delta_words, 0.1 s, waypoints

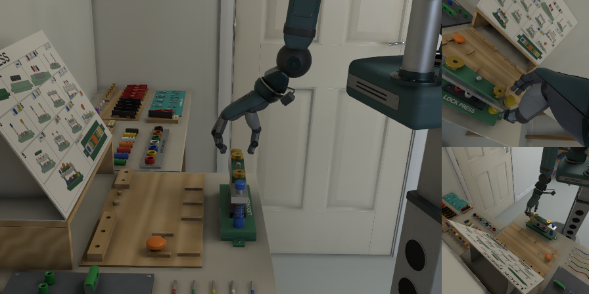R 49 434 1085, 0 100 0, -99 0 12, 48, tips 15 15 124, 24 78 125, 7 78 125. Base. Camera 558, 1 37 93, 100 -3 0

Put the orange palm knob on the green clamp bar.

R up 20 near 10 tipaway 0 open 1t500500500i500500500m500501500 B501500500
